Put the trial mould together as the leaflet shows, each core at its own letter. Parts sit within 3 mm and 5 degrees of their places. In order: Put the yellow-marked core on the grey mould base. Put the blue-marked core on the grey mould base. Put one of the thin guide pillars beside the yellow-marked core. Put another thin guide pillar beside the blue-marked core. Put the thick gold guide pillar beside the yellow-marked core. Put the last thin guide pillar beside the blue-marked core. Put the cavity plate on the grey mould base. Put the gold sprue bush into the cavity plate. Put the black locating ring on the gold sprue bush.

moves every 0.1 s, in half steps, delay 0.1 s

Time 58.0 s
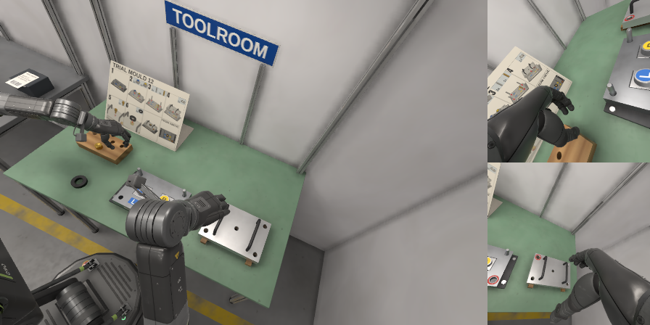C554 R495639298500600500567500574096t515488623i521606624m504606625r487607622l472604602e486646225 L402698392501600499413501450032t515477625i524429626m506430625r490459560l478460555e301654382

L400502586500500502500r500500502l500500502e425502470
L400504584502500502500r500500502e435498470
L406508578r500500502
L418512570l501500501
L445522545r500501501
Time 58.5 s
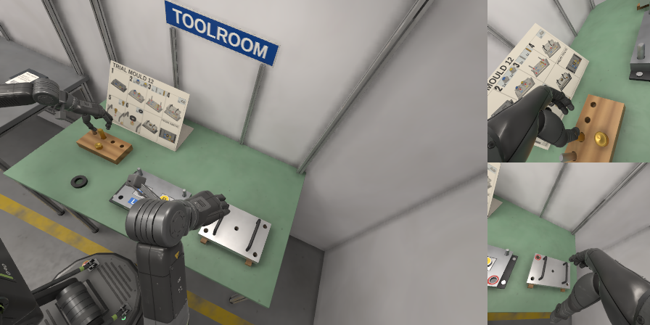C554 R495639298500600500567500574096t515488623i521606624m504606625r487607622l472604602e486646225 L376698414501600500413501450034t515477625i524429626m506429625r490459565l478460558e282654374

L476526519
L494518504l500501501
hold
L500498498
hold
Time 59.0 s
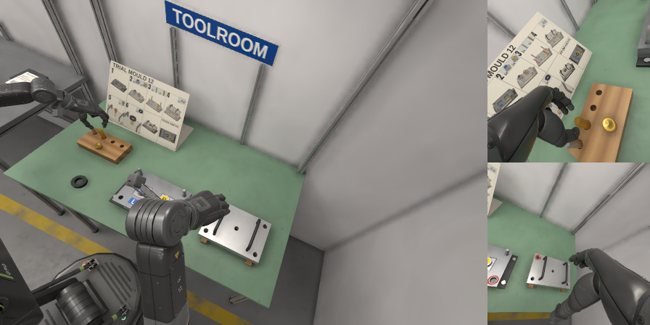C554 R495639298500600500567500574096t515488623i521606624m504606625r487607622l472604602e486646225 L369703420501600500413500450034t515477625i524429626m506429625r490460566l479461560e278655372

hold
hold
hold
L502496496
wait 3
L500504498
L500512498
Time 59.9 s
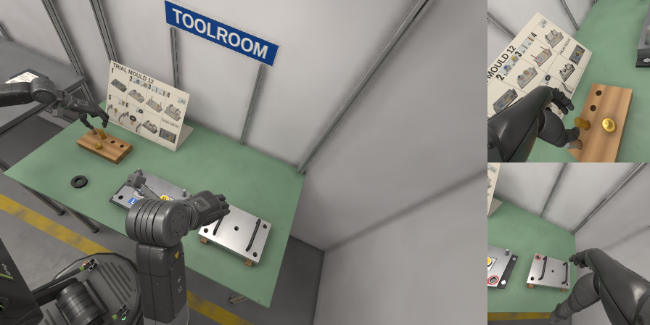C554 R495639298500600500567500574096t515488623i521606624m504606625r487607622l472604602e486646225 L369703420501600500413500450034t515477625i524429626m506429625r490460566l479461560e278655372

L498524498500500502500
L498534500
L500540500
L500538498t500496500i500505500m500503500
L500528498t500494500i500507500m500505500
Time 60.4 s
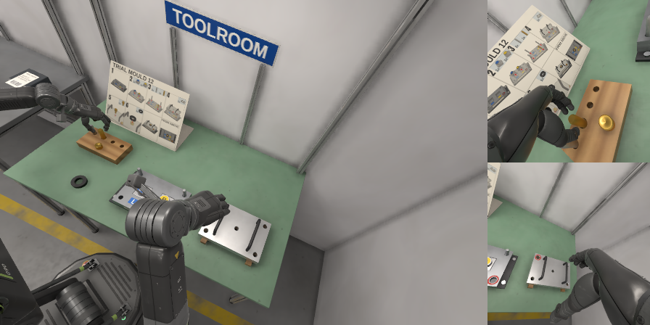C554 R495639298500600500567500574096t515488623i521606624m504606625r487607622l472604602e486646225 L369709420500600500413500450034t515477625i524429626m506429625r490460566l479461560e279657372

L498518498t500494500i500507500m500505500
Lt500494500i500507500m500505500
Lt500495500i500507500m500505500
Lt500495500i500507500m500505500
Lt500499500i500502499m500505500
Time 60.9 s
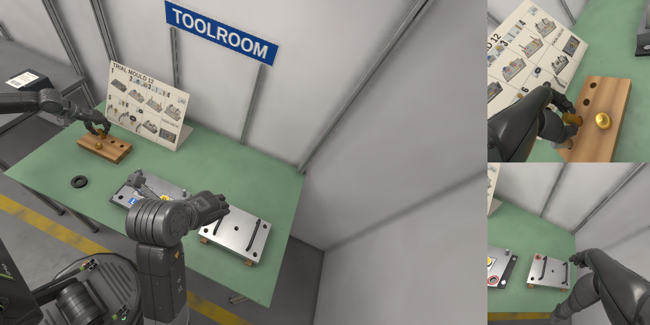C554 R495639298500600500567500574096t515488623i521606624m504606625r487607622l472604602e486646225 L369715420500600500413500450017t515469625i524438626m506436626r490460566l479461560e279658372

Lt500498499i499503499m500501500
Lt500493498i499506498m500502499l500500499
Lt501489497i499507498m500503498r500500497l501500497
L500498498t501491498i499506499
Li499505499m500502499r500500497l501500497
